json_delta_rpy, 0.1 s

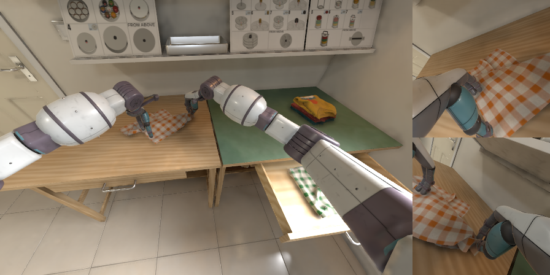R 943 -30 831, 13 9 -99, 84 52 16, 0, tips 22 52 151, 30 71 154, 6 71 153. L 827 220 815, -19 -10 -98, -87 -44 22, 89, tips 21 -4 153, 30 -113 154, 6 -114 155. Base. Head -9 46. Camera 234 -12 1323, 69 -10 -72, -15 -99 0

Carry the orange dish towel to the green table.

{"left": {"position": {"x": -0.4, "y": -1.8, "z": 2.4}, "rotation": {"roll": 0.1, "pitch": -0.7, "yaw": -0.5}, "grip": 0.71, "thumb": {"thumb_x": -0.9, "thumb_y": 1.8, "thumb_z": 0.0}, "index": {"index_x": -0.1, "index_y": -1.4, "index_z": 0.0}}}
